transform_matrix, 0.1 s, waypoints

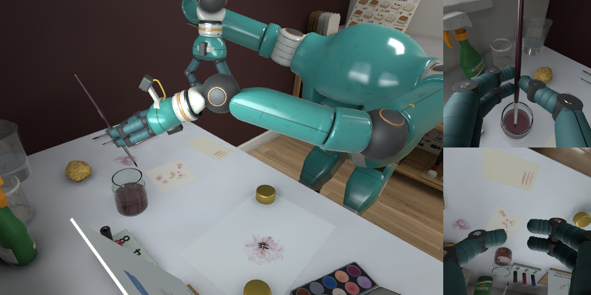R 464 -223 211, 12 5 -99, -42 91 0, 22, tips 0 -20 130, 12 19 130, -12 19 131. L 753 -167 217, 61 -67 -41, -74 -67 0, 1, tips 0 10 145, 12 -9 146, -12 -9 146. Base. Camera 966 380 536, -57 -62 -54, -74 67 1
right matrix: -0.901 -0.416 0.121 0.464 -0.413 0.909 0.051 -0.223 -0.132 -0.004 -0.991 0.211; gripper: 0.022; thumb: 0.000 -0.020 0.130; index: 0.012 0.019 0.130; middle: -0.012 0.019 0.131
left matrix: 0.281 -0.740 0.611 0.753 -0.304 -0.673 -0.675 -0.167 0.910 0.004 -0.414 0.217; gripper: 0.001; thumb: 0.000 0.010 0.145; index: 0.012 -0.009 0.146; middle: -0.012 -0.009 0.146
base: 0.000 0.000 0.000

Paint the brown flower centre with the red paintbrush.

right matrix: -0.897 -0.427 0.114 0.464 -0.422 0.904 0.061 -0.223 -0.130 0.007 -0.992 0.211; thumb: 0.000 -0.021 0.131; index: 0.012 0.020 0.131
left matrix: 0.241 -0.748 0.619 0.758 -0.272 -0.664 -0.696 -0.183 0.932 -0.001 -0.363 0.217; gripper: 0.000; thumb: 0.000 -0.004 0.139; index: 0.012 0.003 0.141; middle: -0.012 0.002 0.141
